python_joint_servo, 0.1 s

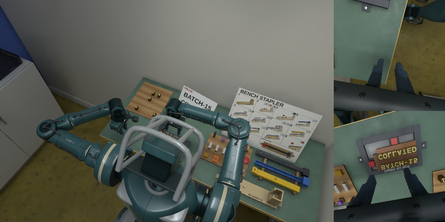R joints 103 -1 -98 88 -77 82 90, 386 93 149, 0 0 -100, 4 100 0, 58. L joints 115 92 -107 139 96 -95 -45, 279 330 152, 1 -1 -100, -100 5 -1, 25. Torso joints 353. Base. Camera -215 -130 1203, 54 23 -81, 40 -91 1
right.servo_j([1.793, -0.023, -1.716, 1.532, -1.342, 1.437, 1.563])
right.gripper.move(0.058)
left.servo_j([2.006, 1.598, -1.865, 2.422, 1.672, -1.660, -0.788])
left.gripper.move(0.025)
torso.move(0.353)
base.move(0.000, 0.000, 0.000)

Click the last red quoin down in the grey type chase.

right.servo_j([1.826, -0.016, -1.687, 1.516, -1.311, 1.476, 1.544])
right.gripper.move(0.093)
left.servo_j([2.006, 1.597, -1.865, 2.421, 1.672, -1.660, -0.787])
